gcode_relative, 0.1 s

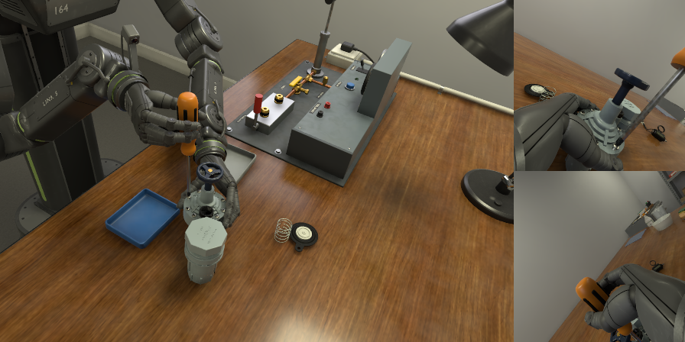R 577 -215 246, 93 37 -9, 37 -93 2, 23, tips 13 21 105, 20 57 105, 6 57 105, -8 34 54, -18 33 49. L 601 -222 70, 8 -95 -31, -100 -8 0, 71, tips 13 1 105, 17 -87 105, 2 -78 106, -11 -77 103, -23 -77 90. Camera 840 -581 566, -29 69 -67, 87 49 12

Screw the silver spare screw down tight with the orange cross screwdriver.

T1 G91 G1 X-1.1 Y1.0 Z-0.1 A-0.2 B-0.1 C6.7 S23.1
T2 G91 G1 X0.0 Y0.0 Z0.0 A0.0 B0.0 C0.0 S56.1
T2 M100 (thumb) -0.9 0.0 0.0
